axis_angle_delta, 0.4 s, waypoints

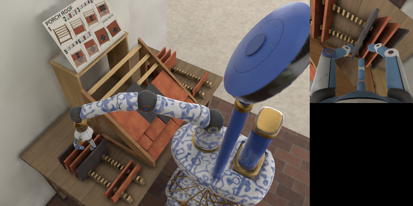R 579 350 948, -3 6 -100, 100 -8 -3, 40, tips 0 -28 146, 24 14 147, -24 14 146. Base. Camera -111 764 2173, 34 -53 -78, -85 -53 -1

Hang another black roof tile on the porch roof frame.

position: 0.6 3.1 -6.9; rotation: -0.74 -0.28 0.61 5.5; thumb: 0.0 0.0 0.0; index: 0.0 0.0 0.0; middle: 0.0 0.0 0.0
base: 0.0 0.0 0.0
